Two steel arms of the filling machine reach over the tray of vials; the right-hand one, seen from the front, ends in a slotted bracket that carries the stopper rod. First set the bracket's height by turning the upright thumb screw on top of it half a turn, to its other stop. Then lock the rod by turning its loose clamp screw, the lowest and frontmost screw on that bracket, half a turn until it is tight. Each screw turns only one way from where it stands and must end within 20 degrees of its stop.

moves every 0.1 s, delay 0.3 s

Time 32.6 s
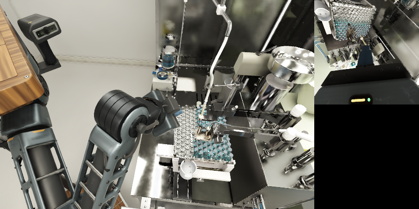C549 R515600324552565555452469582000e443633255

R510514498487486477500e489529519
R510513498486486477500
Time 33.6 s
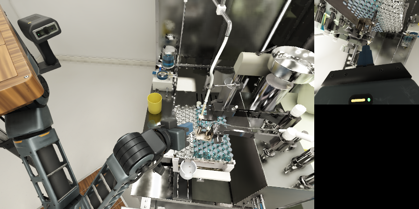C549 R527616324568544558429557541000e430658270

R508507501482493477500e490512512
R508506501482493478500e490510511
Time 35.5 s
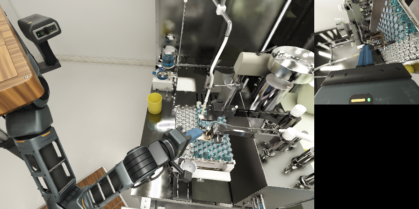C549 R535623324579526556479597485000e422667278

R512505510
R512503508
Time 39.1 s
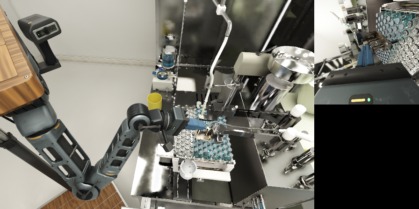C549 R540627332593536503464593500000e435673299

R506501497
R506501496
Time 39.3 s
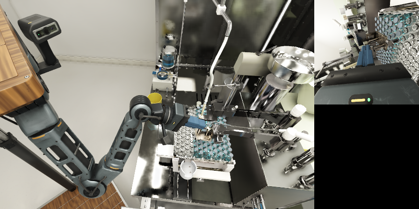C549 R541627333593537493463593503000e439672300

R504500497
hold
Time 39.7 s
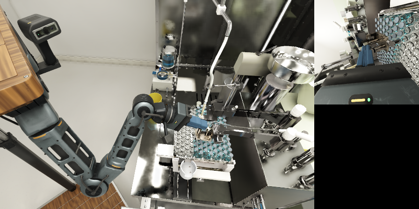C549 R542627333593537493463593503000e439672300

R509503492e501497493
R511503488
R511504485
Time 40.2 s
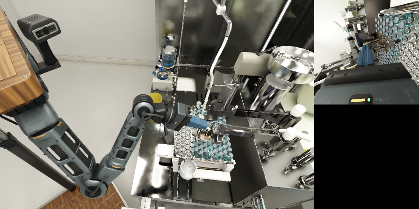C549 R542627333593537494464593503000e439671299

hold
R511504487
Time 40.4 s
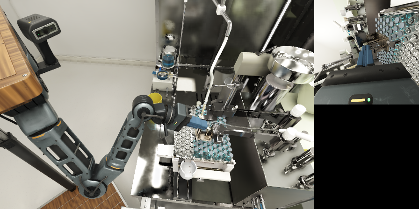C549 R542627332593536495464593503000e438672299

hold
hold
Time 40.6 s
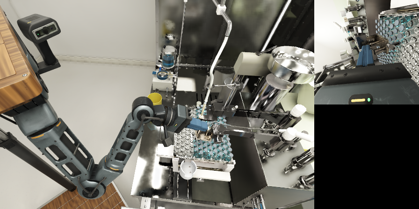C549 R542627331593537495464593503000e438672298

hold
hold
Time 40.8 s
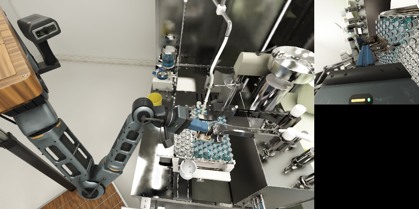C549 R543627330593537495464593503000e438672298

R511504491499496501500
R513504490499489501500
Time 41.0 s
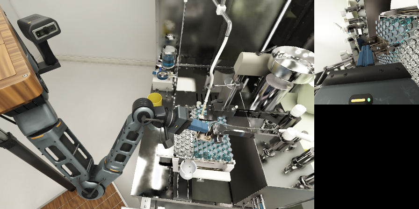C549 R543627330593537495464593503000e438672298

R514505489499486500500
R516505488499487500500
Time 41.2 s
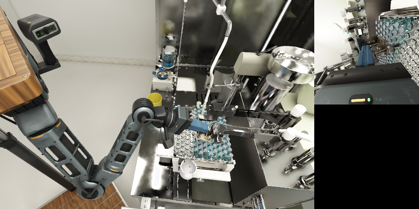C549 R543627329593537496463593503000e437672297

R516505488499493500500
hold
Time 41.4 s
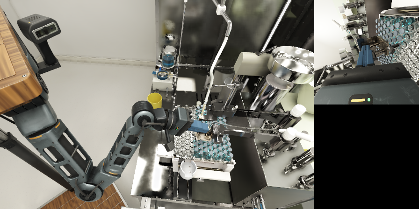C549 R543627329593537507463593499000e435671294

hold
hold
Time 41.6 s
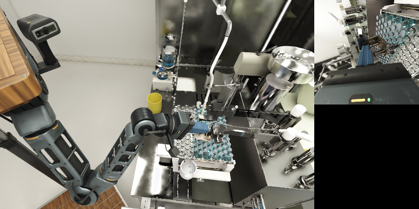C549 R543627329591537517463593494000e433670291

R504499491499505500500
R493493493498507499500
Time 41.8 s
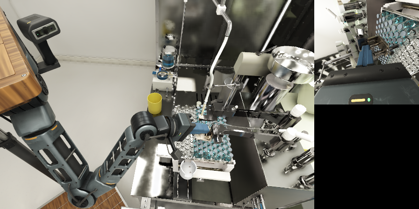C549 R543627329591537518464593494000e433670291

R481491498494505496500
R471493503489502492524
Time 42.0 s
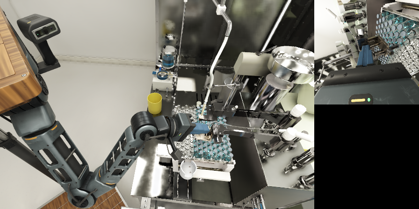C549 R543627329591537518464593494000e433670291

R472499503486501491500
R476502504486501491500e464521540
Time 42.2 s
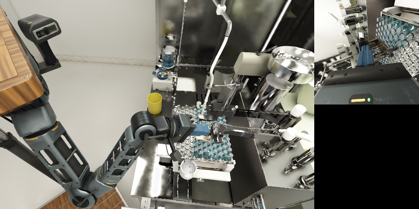C549 R542626327592536513464593494000e432672293

R483504503489501493500e469517540
R489503501493501495500
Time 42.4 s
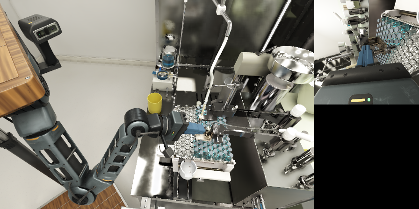C549 R537626327594533510468594488000e429674296

R493504500494501496500e483509528
R493504500494501497500e483506518
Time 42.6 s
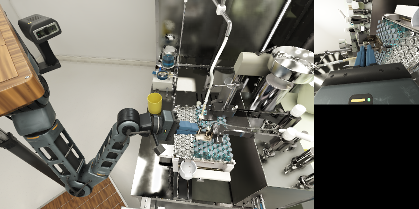C549 R531626329596527505475594476016e418680308

R493504500494501496500e482503507
R492506501492501495500e476497480
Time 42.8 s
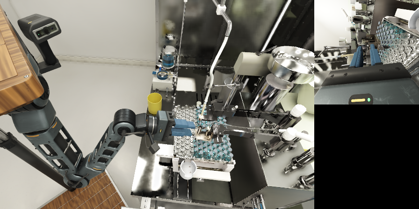C549 R529627329597524504478594472024e415682315

R491511501489502494500e471492458
R492516502487502494500e472488453
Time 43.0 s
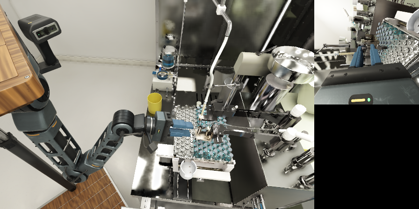C549 R528628329597522502479593469024e413683316

R495517502486503493500e479488459
R499516502485503493500e487489468
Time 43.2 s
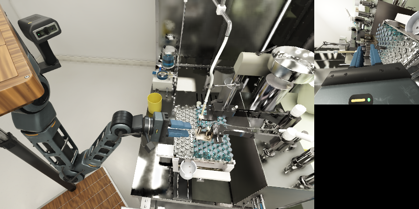C549 R527629329598518500483592464024e408683313

R503514501485503493500e494491477
R505511499488503494500e499495486
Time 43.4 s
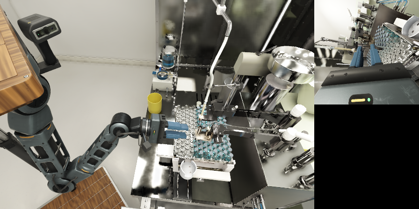C549 R526633330599514497486589456024e402680303

R506507499491503495500e502497493
R504503499494502497500
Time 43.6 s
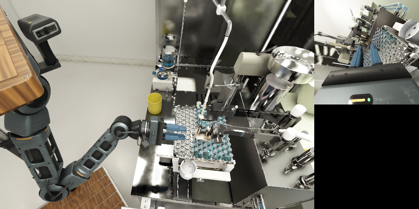C549 R525636330599508493490584447024e399678297

hold
hold
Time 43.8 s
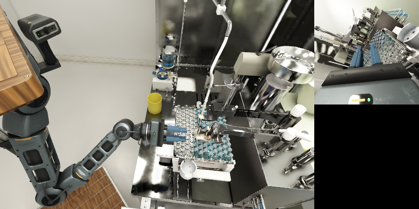C549 R527639330599502490492578438024e399676293

hold
R506497500500500501500e510500497
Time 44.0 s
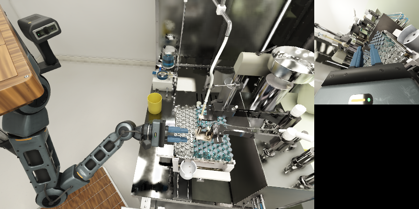C549 R528640330599499489493576435024e399676293

R512497501e518499496
R512498501e516499498
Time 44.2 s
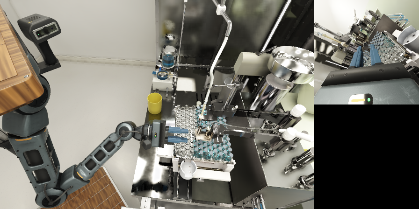C549 R528640330599499489493576435024e399676293

R507498499
R503498498
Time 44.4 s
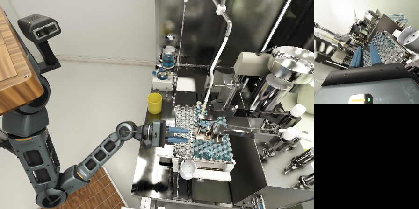C549 R530640330599500489492575435024e403676292

hold
hold
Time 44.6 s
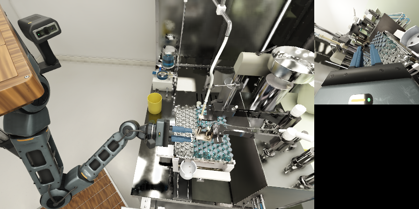C549 R532640330599500489492576435024e405676292

R499498500500500500476
hold
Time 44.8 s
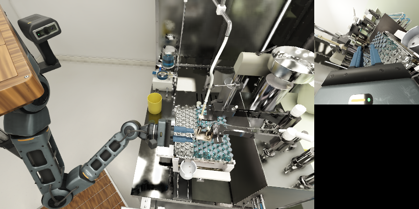C549 R533640330599500489492576435024e405676292

hold
hold
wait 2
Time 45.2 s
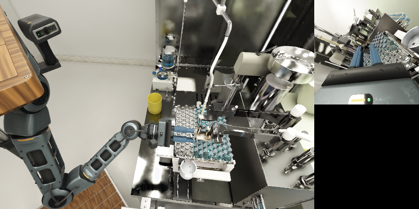C549 R533640330599500489492575435024e405676292

hold
hold
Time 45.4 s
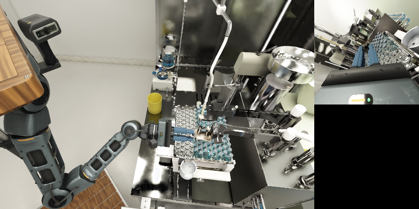C549 R533640330599501488492575435013e405676292

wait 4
R499498500513500498500
R499498500527500497500
R499498500541500495500e495506515
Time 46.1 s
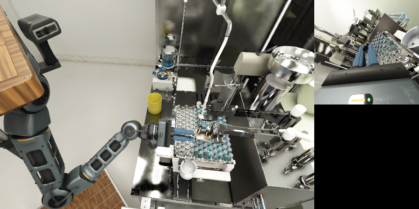C549 R533640330599501488492575435013e405676292

R499498500550501494500e498503508
R499498499554501494500e500500501
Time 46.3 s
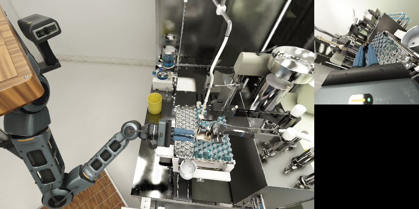C549 R533640330599500489493583444013e404677296

R498499499556500494500e500500500
R498500499556500494500e500500498
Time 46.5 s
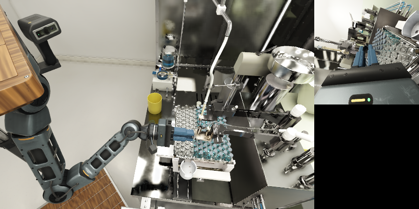C549 R533640330599500489497596473013e403678297

R498501499556500495500e500500500
R498501499557500495500e500499499
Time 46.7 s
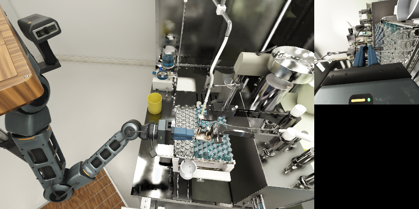C549 R533639331599500488500600502013e403678297

R499502499557500495500e500499499
R499503499557500495500e499500500
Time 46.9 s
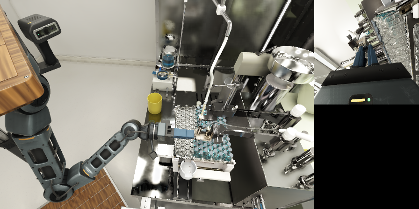C549 R533639331599499489507586550013e403678298

R499503500557500495500e500499498
R499504500556500496500e500499497
